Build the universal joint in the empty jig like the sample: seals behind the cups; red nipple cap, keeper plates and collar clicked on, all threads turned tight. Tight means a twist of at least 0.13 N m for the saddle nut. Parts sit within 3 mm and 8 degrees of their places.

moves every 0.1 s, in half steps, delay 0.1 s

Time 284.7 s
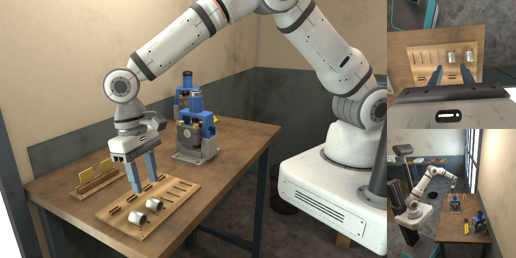C521 R469586380515598491447500415044e539482405

hold
hold
R504518500
R506538499500502500500
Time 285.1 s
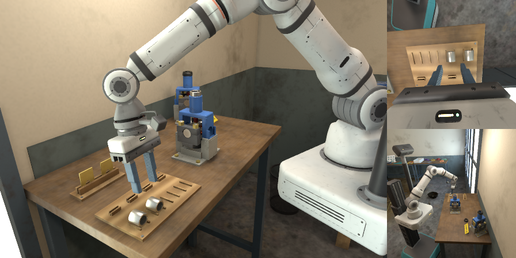C521 R469586380515599491447500415044e539482405

R506546499
R504544500
R502534499
R500522500
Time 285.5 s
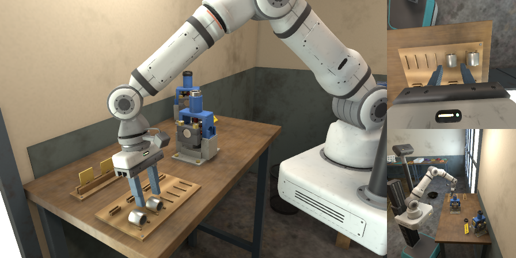C521 R470596380515598491446500416044e537485404

R500510500
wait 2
R500500500500500500460
R500500500500500500460
R500500500500500500460
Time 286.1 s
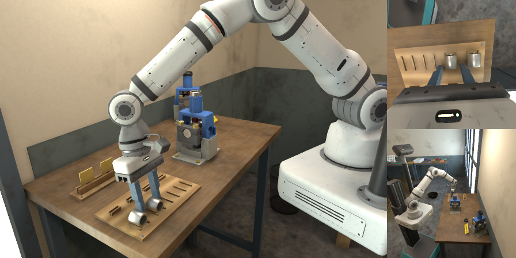C521 R470598380515598491446500416044e535486404

R500500500500500500460
hold
hold
hold
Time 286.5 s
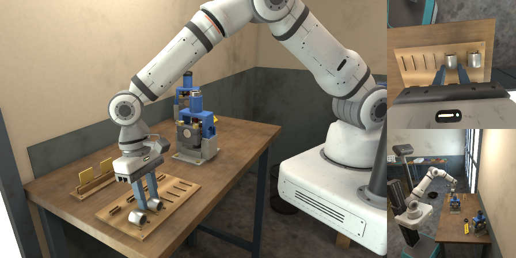C521 R470598380515598491446500416029e535486404

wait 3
R500472500
R500442500
R501410502
R501388502
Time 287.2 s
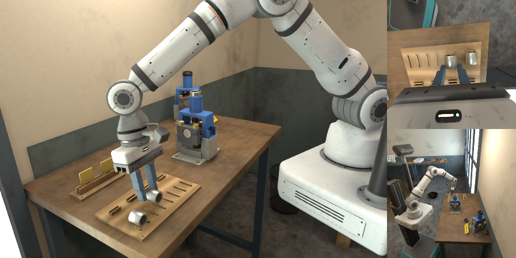C521 R470587380514599491446500416029e539481405

R506378506
R511380512500506500500
R524406526500534500500
R533438537499562498500
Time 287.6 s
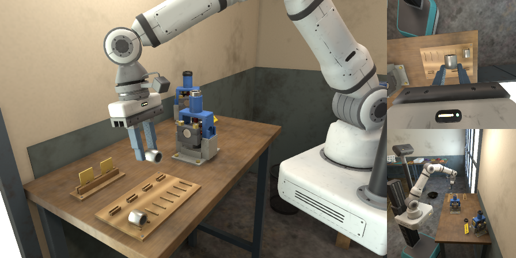C521 R472565382513599490442500418029e547474407

R541466548499584498500
R544484556500598500500
R549494562500602500500
R553498564499602498500
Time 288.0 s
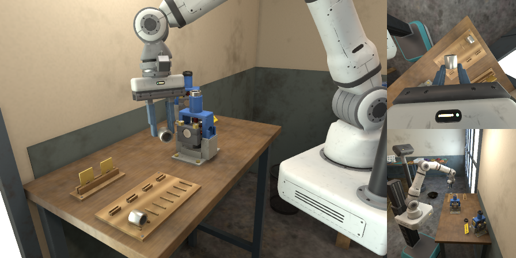C521 R481558393505598483404499471029e560464415

R554498566501602497500
R553498569502602499500
R554498570502602499500
R554500570500604500500
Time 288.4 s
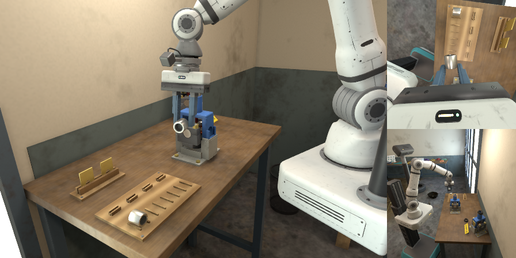C521 R492558407492598484411500545029e576456420

R553500569499604498500
R554498570499602498500
R555498572502602499500
R557500571502604499500
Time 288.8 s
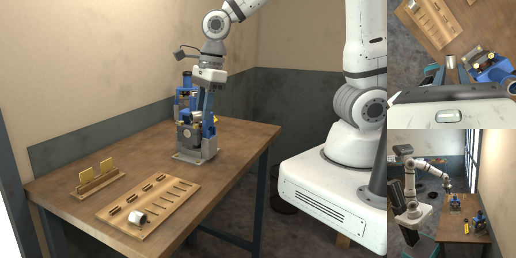C521 R504558423484598493468501595029e591452423

R555502568500604500500
R550508563500598500500
R541528551500574500500
R527546535500548500500
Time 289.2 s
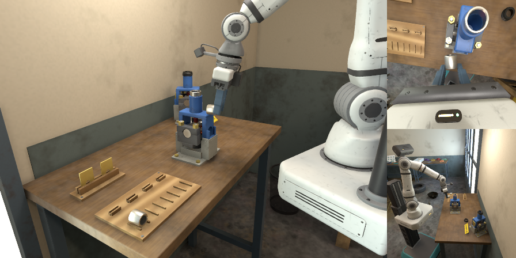C521 R516560437483598506540501592029e602450424

R514554520501524497500
R504550507
R500530500500500500500
hold
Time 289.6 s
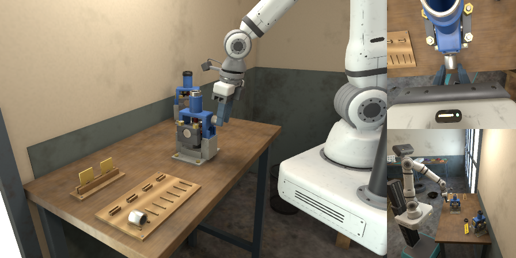C521 R519571440486599508553501585029e596451425

hold
hold
hold
hold
hold
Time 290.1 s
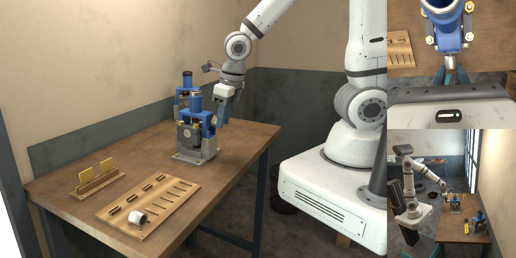C521 R519571440485599508553501585029e596451425

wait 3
R500522500
R499544503
R492544507
R487528510
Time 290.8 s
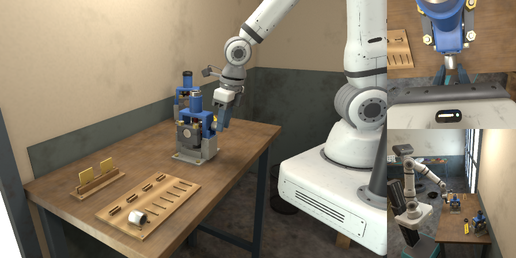C521 R518577441486599508553501585029e590452426

R484512509
R484502509
R484498509
R484498512
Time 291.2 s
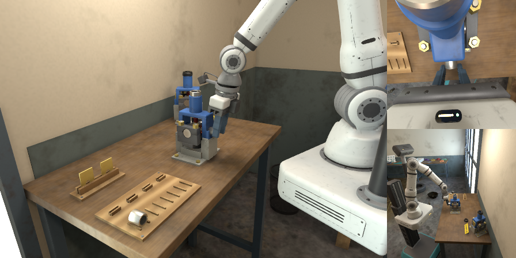C521 R515580443485599508553501585029e585453427

hold
R498500501501500502500
hold
hold
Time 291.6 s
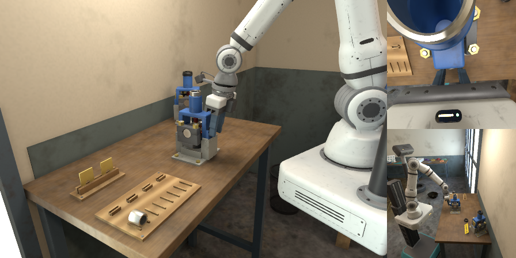C521 R514580444485599508553501585029e585453427

hold
R498498501500500500510
R498498501500500500507
hold
hold
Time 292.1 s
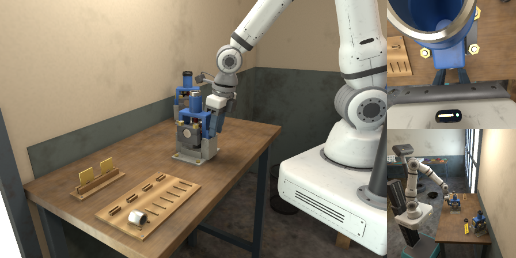C521 R513580444485599508553501585031e584453427

R500500500
hold
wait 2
R514498492
R523494484500502500472
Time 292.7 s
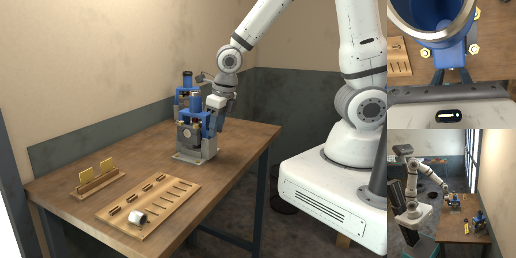C521 R514580443485598508553501585036e585453427

R520494486
R507498496
hold
hold
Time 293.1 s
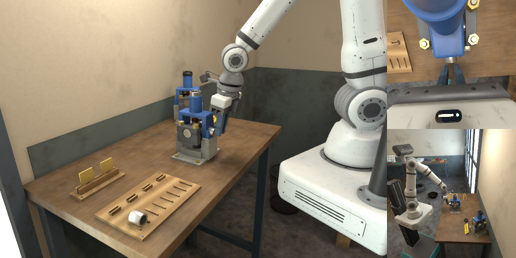C521 R517579441485598509554501584010e588453426

hold
hold
hold
R491498505
R483498510
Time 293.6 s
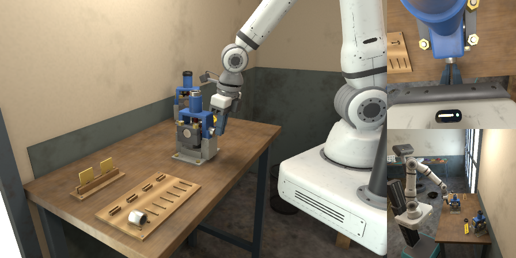C521 R517579442485598509554501584006e588453426

R480498514
R482498513
R484498509
R486500508
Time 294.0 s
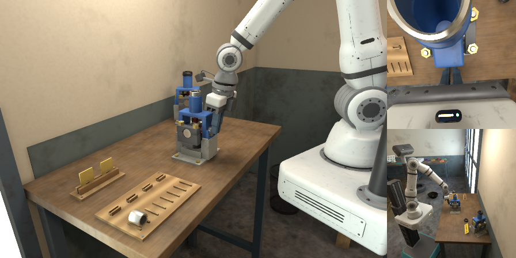C521 R513579444485599508554501584006e585453428

R490506506
R491508505
R491504505
hold
